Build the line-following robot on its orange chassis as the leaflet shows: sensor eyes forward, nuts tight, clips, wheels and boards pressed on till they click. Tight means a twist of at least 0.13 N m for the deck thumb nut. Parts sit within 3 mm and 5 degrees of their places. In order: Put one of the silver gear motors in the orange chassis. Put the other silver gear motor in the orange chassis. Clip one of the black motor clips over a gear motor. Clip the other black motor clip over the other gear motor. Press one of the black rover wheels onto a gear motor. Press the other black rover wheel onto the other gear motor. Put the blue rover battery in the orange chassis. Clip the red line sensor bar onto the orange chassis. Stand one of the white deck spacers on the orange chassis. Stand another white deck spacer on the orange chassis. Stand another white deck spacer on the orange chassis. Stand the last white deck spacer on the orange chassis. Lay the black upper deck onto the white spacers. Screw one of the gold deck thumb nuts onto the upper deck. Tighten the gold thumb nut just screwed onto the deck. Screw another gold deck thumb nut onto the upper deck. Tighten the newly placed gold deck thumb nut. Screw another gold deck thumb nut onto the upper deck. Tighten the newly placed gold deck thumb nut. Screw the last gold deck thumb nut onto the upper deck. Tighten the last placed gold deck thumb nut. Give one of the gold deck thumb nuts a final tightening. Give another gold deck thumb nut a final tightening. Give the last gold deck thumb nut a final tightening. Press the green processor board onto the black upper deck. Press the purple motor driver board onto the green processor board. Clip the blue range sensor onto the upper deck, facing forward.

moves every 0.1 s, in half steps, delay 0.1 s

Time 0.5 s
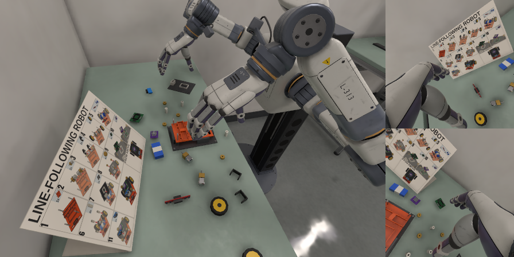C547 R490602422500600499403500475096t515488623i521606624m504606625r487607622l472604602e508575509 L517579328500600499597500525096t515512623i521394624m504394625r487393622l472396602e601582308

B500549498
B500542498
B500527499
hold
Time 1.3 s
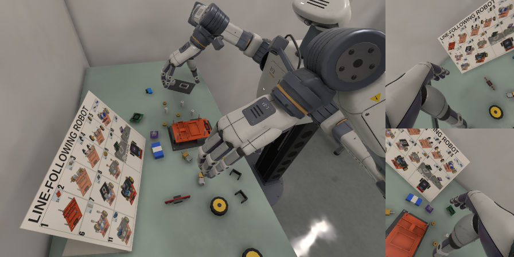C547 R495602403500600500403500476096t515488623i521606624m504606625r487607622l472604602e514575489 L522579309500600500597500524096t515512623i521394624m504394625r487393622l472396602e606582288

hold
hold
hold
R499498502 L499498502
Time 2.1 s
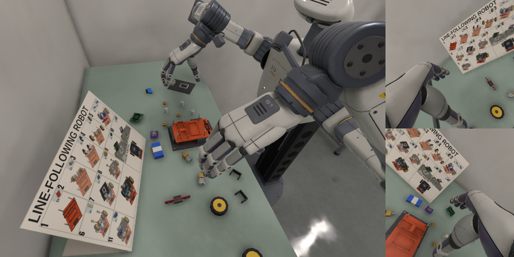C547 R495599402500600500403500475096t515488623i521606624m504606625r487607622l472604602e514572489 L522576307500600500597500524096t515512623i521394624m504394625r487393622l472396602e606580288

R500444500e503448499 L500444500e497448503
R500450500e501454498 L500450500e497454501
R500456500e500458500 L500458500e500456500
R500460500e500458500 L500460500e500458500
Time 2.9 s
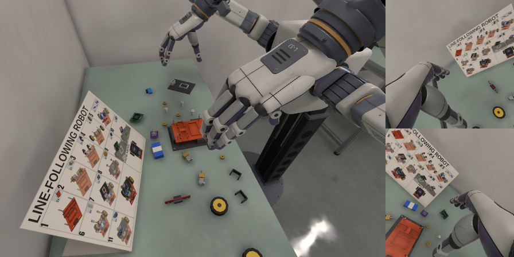C547 R495579402500600500403500475096t515488623i521606624m504606625r487607622l472604602e514554489 L522557308500600500597500524096t515512623i521394624m504394625r487393622l472396602e605562288

R500462500e500460500 L500462500e501460498
R500466500e497462501 L500466500e503462497
R500478500e497470501 L500478500e506472496
hold
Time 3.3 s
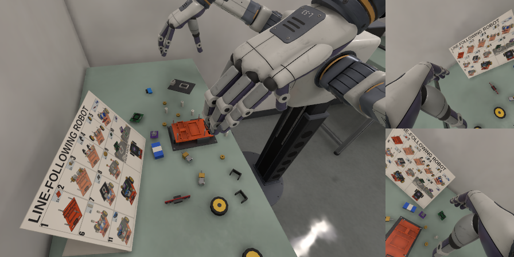C547 R495572402500600500403500475096t515488623i521606624m504606625r487607622l472604602e514545489 L522549308500600500597500524096t515512623i521394624m504394625r487393622l472396602e605553288

hold
hold
hold
hold
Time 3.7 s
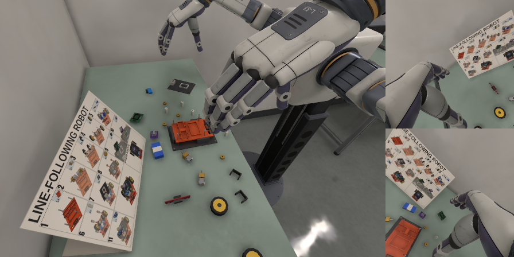C547 R495572402500600500403500475096t515488623i521606624m504606625r487607622l472604602e514544489 L522549307500600500597500524096t515512623i521394624m504394625r487393622l472396602e606551288

hold
R501500498
R503504497497500497500
R507508494495498491500
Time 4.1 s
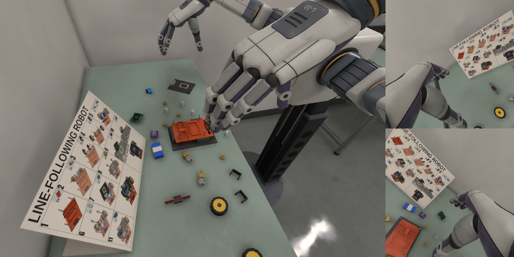C547 R495571402500600500403500475096t515488623i521606624m504606625r487607622l472604602e514544489 L522549308500600500597500524096t515512623i521394624m504394625r487393622l472396602e606551288

R515512491491498485500e499506506
R521516487488498482500e499508508 L500500500
R529518484485500476500e497512507
R535520481481500470500e496516509
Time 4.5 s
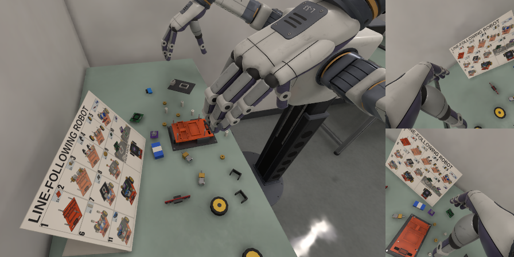C547 R499574399511599493404509474096t515488623i521606624m504606625r487607622l472604602e513545490 L522549308500600500597500524096t515512623i521394624m504394625r487393622l472396602e606551288

R541518477479500464500e495518511
R546514475477500459500e495522511
R553510475474502451500e494526513
R558502473472506446500e495526515
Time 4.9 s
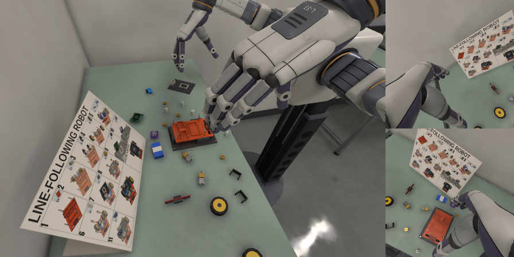C547 R509578394537590478409530471096t515488623i521606624m504606625r487607622l472604602e512549492 L522549307500600500597500524096t515512623i521394624m504394625r487393622l472396602e606551288

R561492472470508440500e495528515
R560480474469510436500e496530518
R555468474468514429500e497534523
R550454476468516424500e497534521
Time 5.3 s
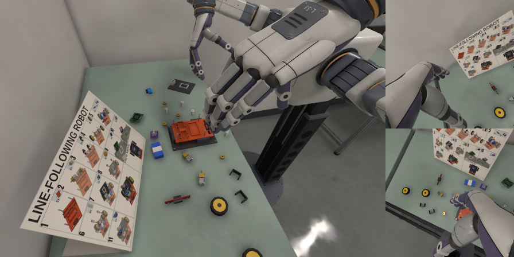C547 R523574387569560458427560467096t515488623i521606624m504606625r487607622l472604602e511555495 L522549307500600500597500524096t515512623i521394624m504394625r487393622l472396602e606552288

R540440479469520418500e498538523
R527428484470522410500e499540522
R508420488472524405500e501540527
R485414493476526402500e502542525
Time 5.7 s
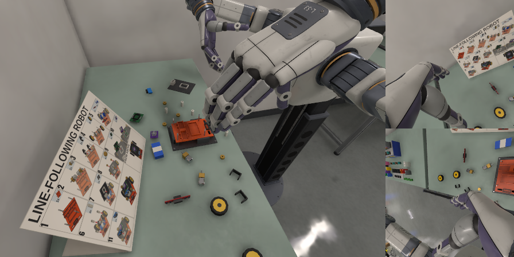C547 R531559382580502440467585459096t515488623i521606624m504606625r487607622l472604602e511562500 L522549307500600500597500524096t515512623i521394624m504394625r487393622l472396602e606552288

R462414501478528398500e504544526
R439420508479528394500e507542529
R415430515483528390500e509542530
R396446522487526387500e507542527
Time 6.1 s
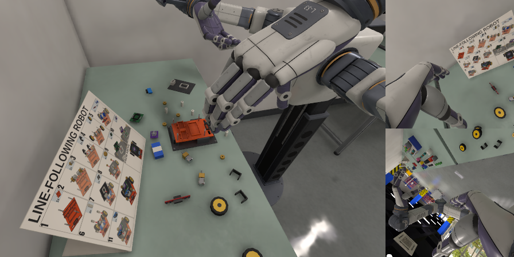C547 R521539382545443431522582447096t515488623i521606624m504606625r487607622l472604602e512570505 L522549307500600500597500524096t515512623i521394624m504394625r487393622l472396602e606551288

R380466528489526383500e512542532
R369490534489526381500e514542533
R364516540490522380500e515538531
R367544544494520381500
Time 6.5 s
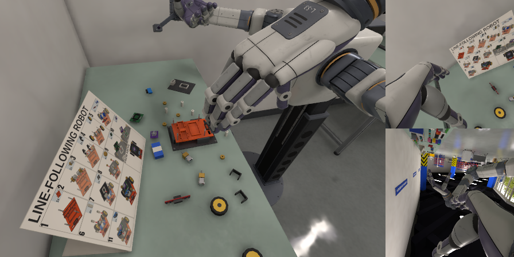C547 R493533388476429434564540434096t515488623i521606624m504606625r487607622l472604602e514578511 L522549308500600500597500524096t515512623i521394624m504394625r487393622l472396602e605552288

R372568546495518379500
R389588547495516384500
R405608547497516385500
R425618545498514387500
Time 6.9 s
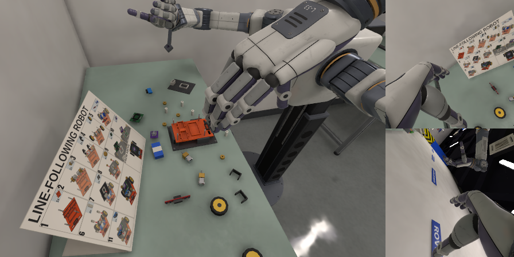C547 R466550398423473442564479426096t515488623i521606624m504606625r487607622l472604602e517585517 L522549308500600500597500524096t515512623i521394624m504394625r487393622l472396602e605552288

R450620539504516397500e517522521
R473610527514516414500e510516511
R492600523523512429500e505508504
R498600539525512434500e510516511
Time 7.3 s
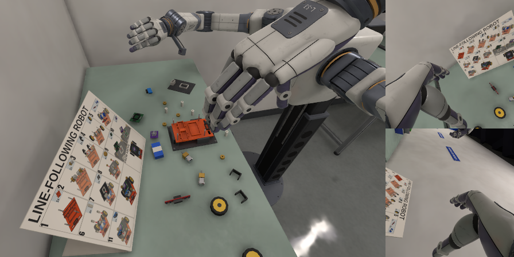C547 R456576406419533452529451418096t515488623i521606624m504606625r487607622l472604602e520589521 L522549308500600500597500524096t515512623i521394624m504394625r487393622l472396602e606551288

R503608563520510435500e523528523
R511610579516508435500e530534531
R522600582513504440500e535534535
R534584572511500446500e534528533
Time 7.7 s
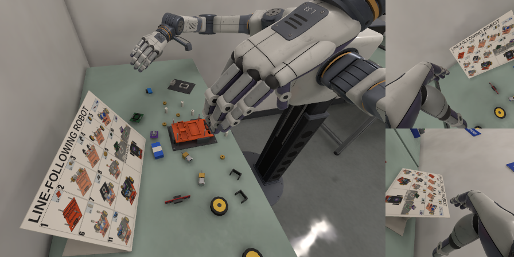C547 R459600419442572463501456410096t515488623i521606624m504606625r487607622l472604602e525594526 L522549307500600500597500524096t515512623i521394624m504394625r487393622l472396602e606551288

R541570564509496451500e533528528
R545558557506494457500e533522528
R546548549504494460500e529516524
R542536543502494466500e524512520
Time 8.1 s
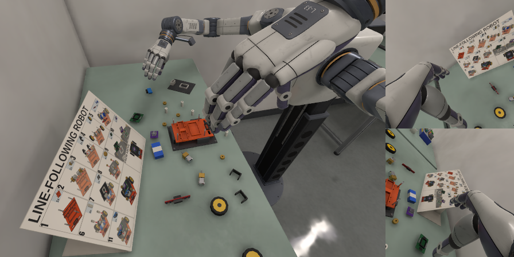C547 R469614433470589466490462408096t515488623i521606624m504606625r487607622l472604602e532600532 L522549307500600500597500524096t515512623i521394624m504394625r487393622l472396602e606551288

R538526537501492472500e521510516
R534520533502492477500e518508514
R529514524502494481500e513504510
R521508516500496485500e508504506
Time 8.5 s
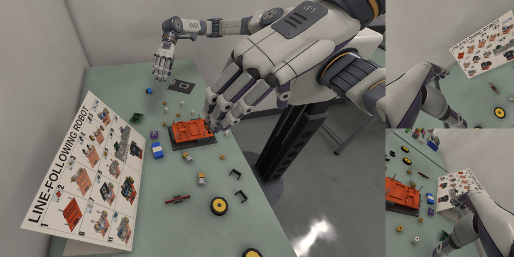C547 R477620440489594466488465407096t515488623i521606624m504606625r487607622l472604602e536602536 L522549308500600500597500524096t515512623i521394624m504394625r487393622l472396602e606551288

R515504511500496491500
R506502505500498496500
R502502501
hold
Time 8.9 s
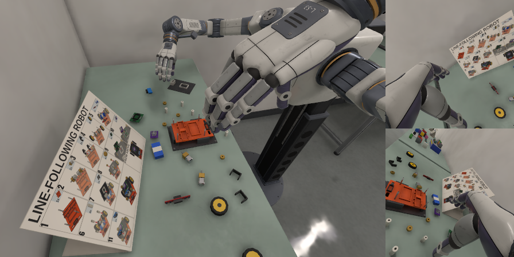C547 R480621442495594466488466407096t515488623i521606624m504606625r487607622l472604602e538603537 L522549308500600500597500524096t515512623i521394624m504394625r487393622l472396602e606551288

R500500500
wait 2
L499502502
L494508504500504500500
L490516509499510497500
L484526512499518497500
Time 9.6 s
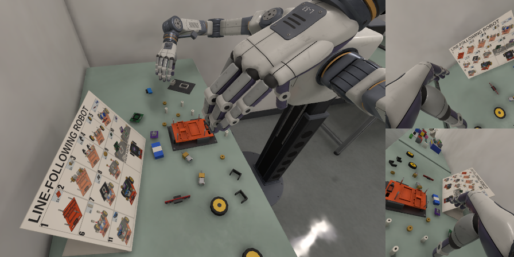C547 R480621442496594466488466407096t515488623i521606624m504606625r487607622l472604602e538603537 L522549308500600500597500524096t515512623i521394624m504394625r487393622l472396602e605552288

L479534517499522497500e486518498
L475546522500526496500e482528496
L473554527502532496500e477534497
L472560529501536498500e482536496
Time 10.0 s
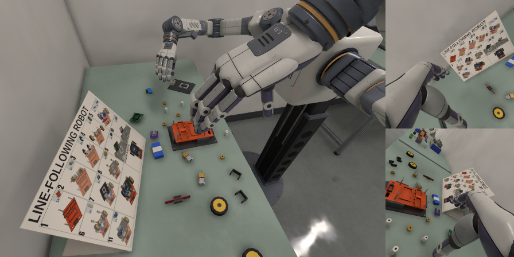C547 R480621442496594466488466407096t515488623i521606624m504606625r487607622l472604602e538603537 L518556311503600499600497509096t515512623i521394624m504394625r487393622l472396602e603555287

L472566533503540499500e482540496
L471572535504542500500e484542497
L472578538505542502500e481548498
L475582541505542502500e486554498
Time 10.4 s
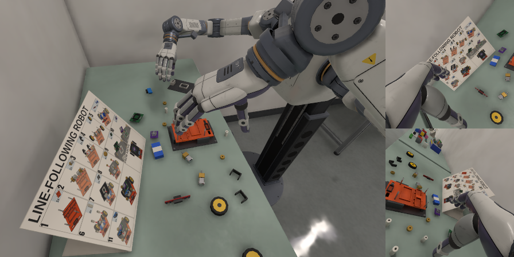C547 R480621442496594466488466407096t515488623i521606624m504606625r487607622l472604602e538603537 L512569318504600500598496481096t515512623i521394624m504394625r487393622l472396602e599563287

L479582541508542506500e485556500
Re498500499 L482582540509540509500e494560499
L487582540511540509500e495560502
R500500500 L489578539512536512500e501560503
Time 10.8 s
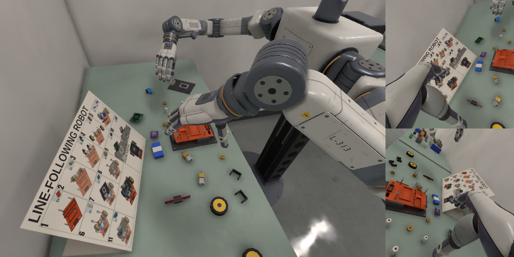C547 R480621442496594466488466407096t515488623i521606624m504606625r487607622l472604602e538603537 L507587327501600504588502452096t515512623i521394624m504394625r487393622l472396602e596575286

L492576538513532515500e507560503
L498572534513528515500e512558503
L500566529511524514500e514554504
L501562527511520514500e513550506
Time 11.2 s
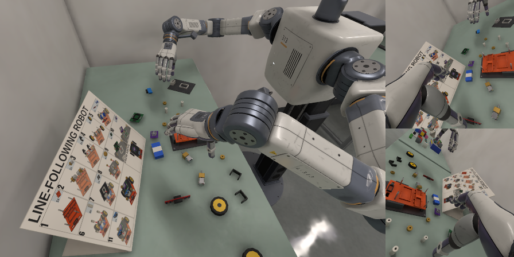C547 R480621442496594466487466407096t515488623i521606624m504606625r487607622l472604602e538602537 L505602335493599513573514433096t515512623i521394624m504394625r487393622l472396602e597587287

L500556524511518514500e517546505
L504548519510514513500e517540505
L504540515508510512500e517536505
L503534512507508510500
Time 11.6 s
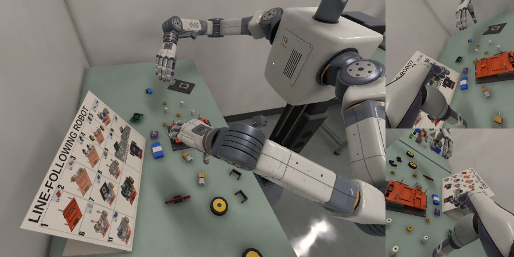C547 R480621442496594466488466407096t515488623i521606624m504606625r487607622l472604602e538603537 L505614340486596522562526426096t515512623i521394624m504394625r487393622l472396602e600597288

L502530510505506509500
L502522505504504506500
L503514503503502503500
hold
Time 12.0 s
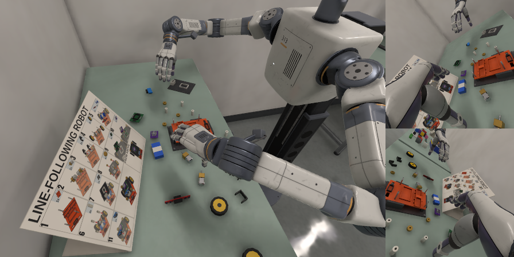C547 R480621442496594466487466407096t515488623i521606624m504606625r487607622l472604602e538603537 L506620342481594527557533424096t515512623i521394624m504394625r487393622l472396602e603601289

hold
hold
hold
Li498500500m500512501r500507501l500501501
Li496500500m500543488r500533498l502518507
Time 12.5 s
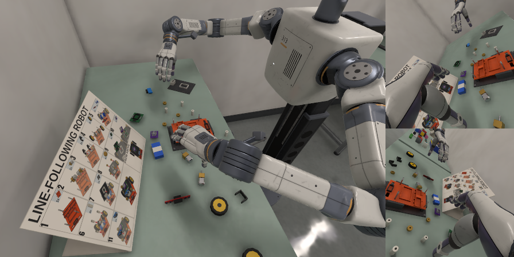C547 R480621442496594466487466407096t515488623i521606624m504606625r487607622l472604602e538603537 L506621343480594527556534424096t515512623i521394624m504394625r487393622l472396602e603601289

Li495500500m501558464r502561474l505549500
Lm502544455r502555453l507562474
Li498500500m502520466r504530452l505543454
Lm501505485r502505472
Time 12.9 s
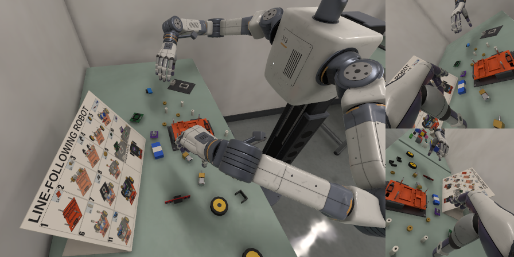C547 R480621442496594466488466407096t515488623i521606624m504606625r487607622l472604602e538603537 L506621343480594527556534424072t515512623i516396624m505454586r490458587l477456591e603601289

Lm501502493r500501491l501500480
Lm500500495r500500495
L503506499501496498500t500490501i500510501l501500496
L509518495502488495500t500488501i500511501r500500497l500500498
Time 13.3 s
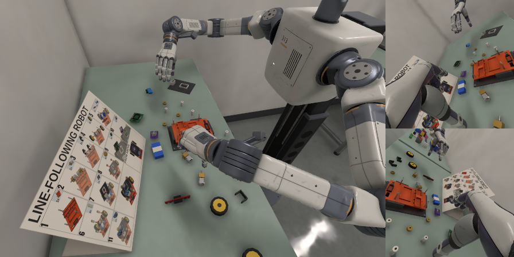C547 R480621442496594466488466407096t515488623i521606624m504606625r487607622l472604602e538603537 L506621343480594527556534425071t515512623i515395624m506456575r490460568l479461561e603601289

L517538492502474486500t500486501i500514501
L522562490502456475500t500488500i500513500
L522576490503442469500t500487500i500513500
L521578492502436466500t500487500i500512500
